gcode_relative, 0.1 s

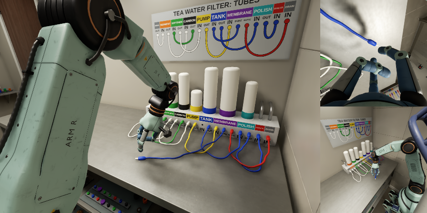R 367 101 60, -26 31 -92, -59 70 40, 31, tips 0 29 102, 18 10 147, -18 10 146. Base. Camera -52 -248 430, 80 49 -35, 50 -86 -6

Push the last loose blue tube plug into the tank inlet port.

G91 G1 X0.2 Y-4.1 Z-9.6 A0.3 B0.2 C0.7 S30.7
